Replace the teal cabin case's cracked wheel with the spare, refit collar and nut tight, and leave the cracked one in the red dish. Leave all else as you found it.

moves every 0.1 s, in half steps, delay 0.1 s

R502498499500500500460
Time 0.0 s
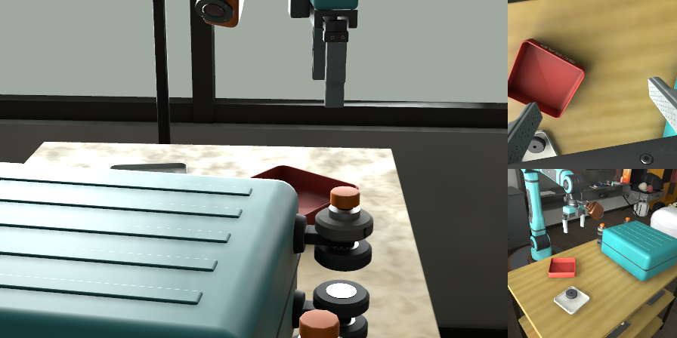C521 R521563489500600500505500400110

R502492490500508500460
R502482475500522500460
R503466448500532500460
R503454422500538500473
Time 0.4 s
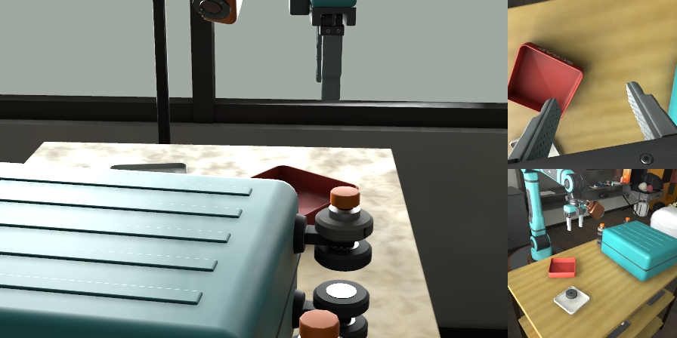C521 R521561485500600500495500400047

R503452401500540500500
R503460388500540500500
R502472381500540500500
R502486378498538501500
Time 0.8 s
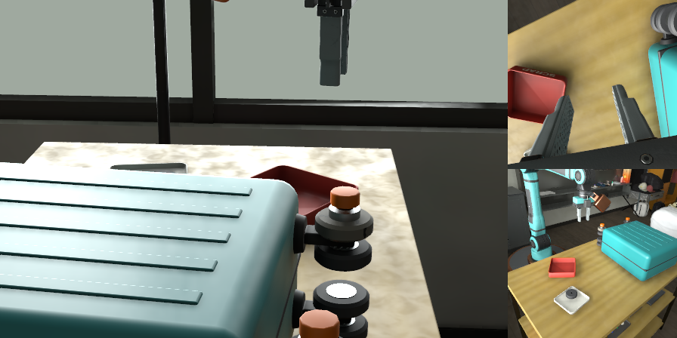C521 R521554467500600501471501404041

R502498378498538501500
R504506377498538501500
R503508382500540500500
R503508391499540498500
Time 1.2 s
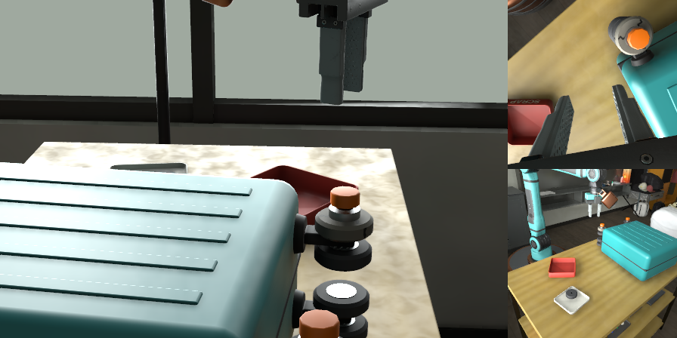C521 R522555443500600501446501416041

R502506412497540500500
R501504436498538501500
R502502462498530501500
hold
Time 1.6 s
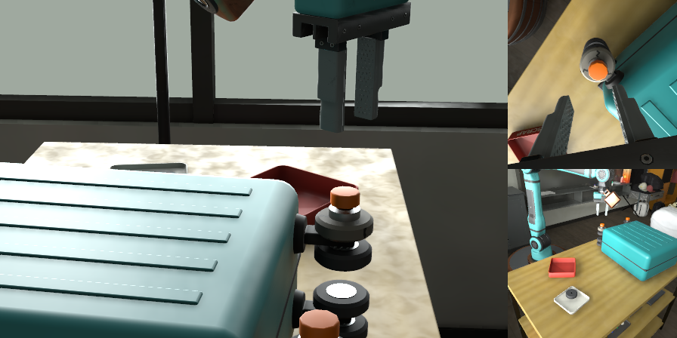C521 R522556432500600501430500428041

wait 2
R501498502500500500500
hold
R503504500
R500526500
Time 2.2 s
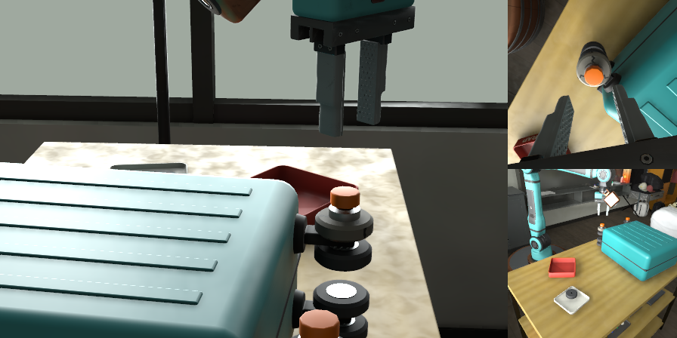C521 R521556432500600500429500430041

R499550498
R496572498
R499578498
R502564499
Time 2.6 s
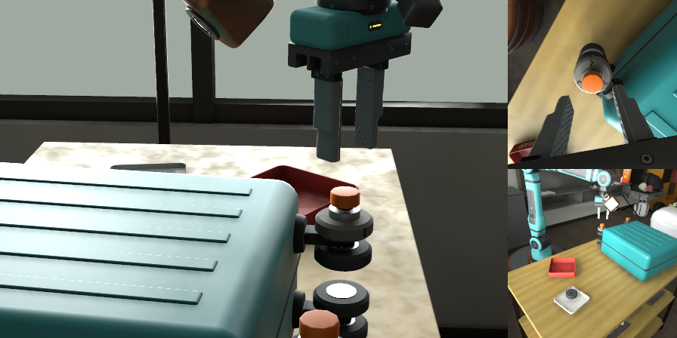C521 R521565431500600500429500430041

R503546500
R504526502
R501512502
R501504502
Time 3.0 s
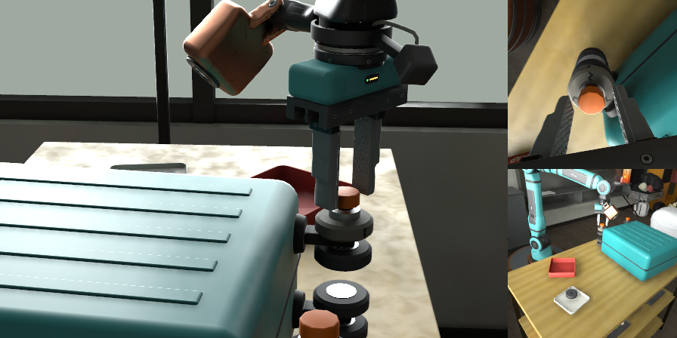C521 R521574431500600500429500430041

hold
R501498502500500500460
R501498502500500500460
R503498500500500500460
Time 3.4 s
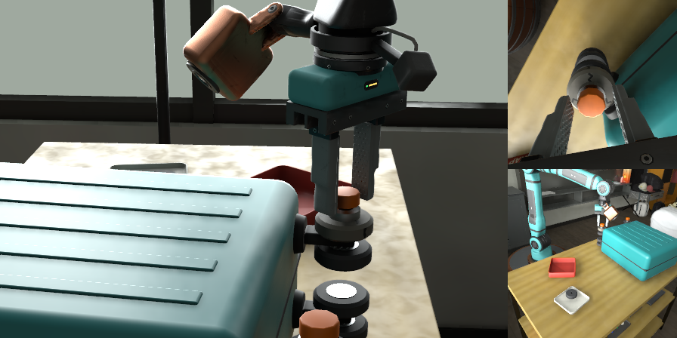C521 R521574431500600500429500430029

hold
hold
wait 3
R503498500500454500500
R503498500500410500500
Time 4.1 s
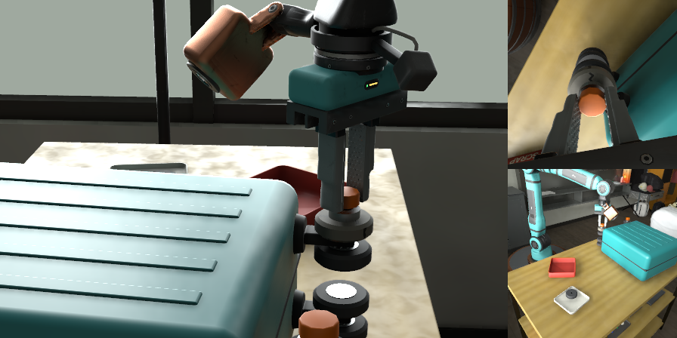C521 R521574431500600500429500430026

R503498500500374500500
R502498499500366500500
R502498499500366500500
R502498499499368498500
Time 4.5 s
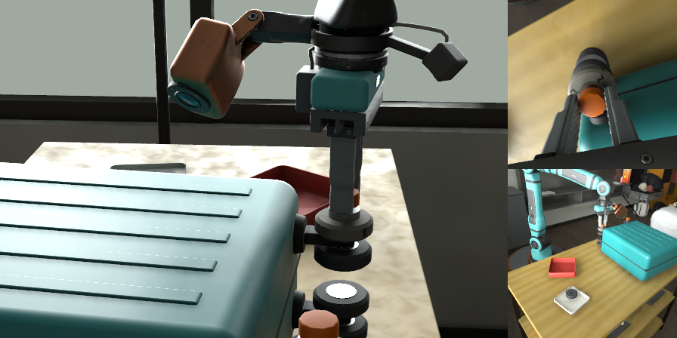C521 R521574431500600500494500400026

R502498499499370498500
R502498499500368500500
R502498499500368500500
R502498499500368500500
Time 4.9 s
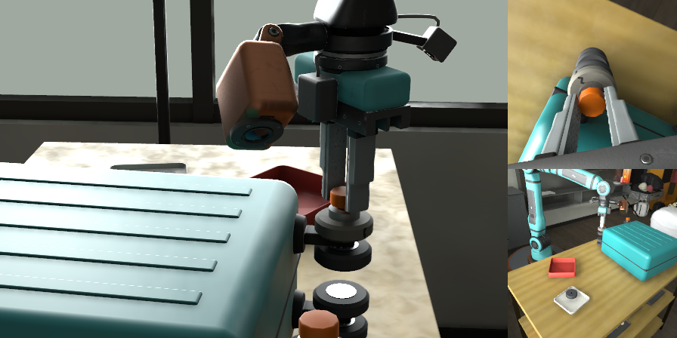C521 R521574431500600500568500427026

R502498499500368500500
R502498499500368500500
R502498499500368500500
R502498499500370500500
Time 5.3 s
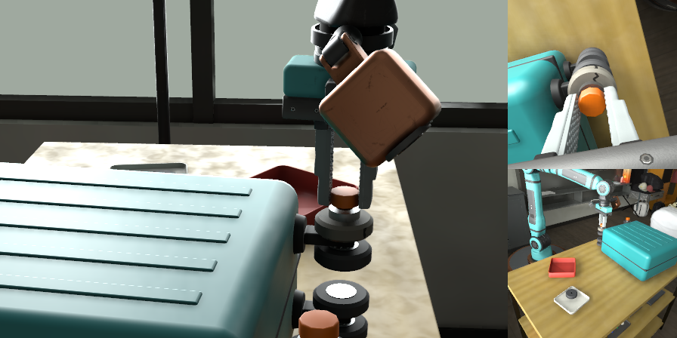C521 R521574431500600500600500499026

R502498499500370500500
R502498499500368500500
R502498499500368500500
R502498499500368500500
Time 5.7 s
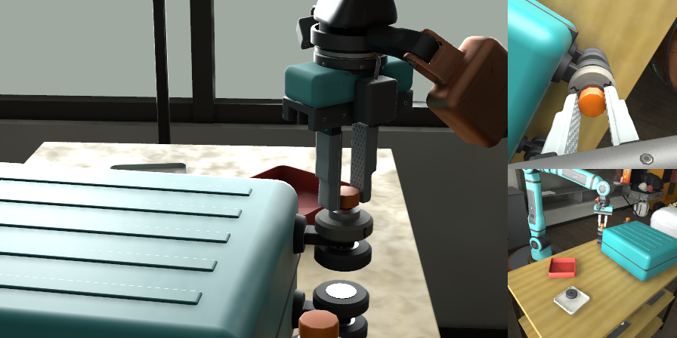C521 R521574431500600500570500572026

R502498499500368500500
R502498499500376500500
R502498499500414500500
R502498499500456500510
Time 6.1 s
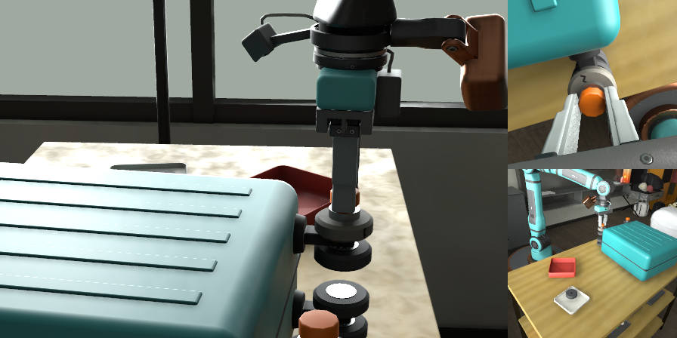C521 R521574431500600500494500600026

R502498499500488500509
hold
R501498502
R503498503500508500500
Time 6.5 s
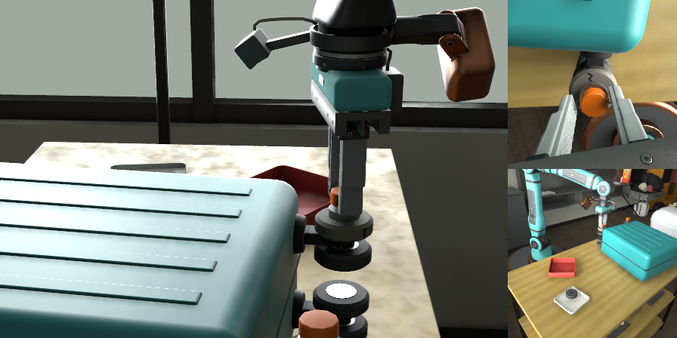C521 R521574431500600500488500599035

R501498502500546500500
R501498502500592500500
R503498500500624500500
R503498500500634500500
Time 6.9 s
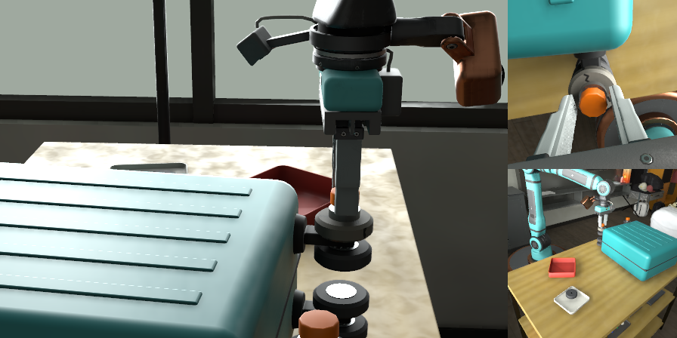C521 R521574431500600500522500598035

R503498500500636500500
R501496502500636500500
R501496502500636500500
R501496502498636501500
